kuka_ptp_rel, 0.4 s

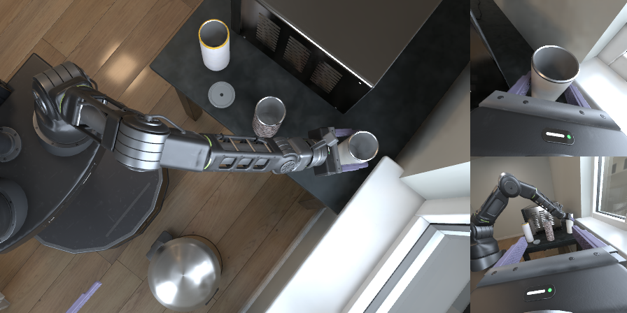R joints 58 26 46 113 49 72 52, 458 -84 314, 4 100 -7, 100 -4 3, 110. L joints -17 52 -56 90 69 -7 145, 675 545 138, 56 60 -57, 73 -68 0, 72. Torso joints 515. Camera 535 213 1507, -7 9 -99, 78 62 0

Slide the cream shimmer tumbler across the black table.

R: PTP_REL {A1 0.05, A2 -0.04, A3 0.01, A4 0.05, A5 0.02, A6 0.03, A7 -0.04}
L: PTP_REL {A1 -4.33, A2 -8.99, A3 4.26, A4 10.96, A5 -6.86, A6 -7.67, A7 1.14}
L: GRIP(62.0)
